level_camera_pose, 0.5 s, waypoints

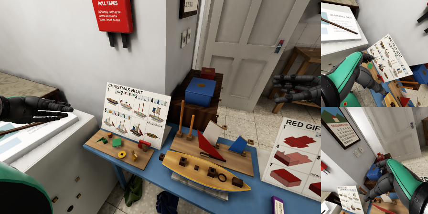R 348 203 350, -81 32 50, 48 -12 87, 96, tips 15 -12 123, 21 106 124, 4 106 125, -13 107 122, -28 104 102. L -298 259 337, 77 49 40, 61 -42 -67, 96, tips 15 12 123, 21 -106 124, 4 -106 125, -13 -107 122, -28 -104 102. Base. Head 19 36. Camera 645, -1 61 79, 100 1 0
R587551337419532550548488587096t500500500i500500500m500500500r500500500l500500500 L425565334577549540561458433096t500500500i500500500m500500500r500500500l500500500 B500500500 E500500

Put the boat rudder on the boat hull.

R587550337419532550548488587096 L425564334577549540561458433096 B492523477
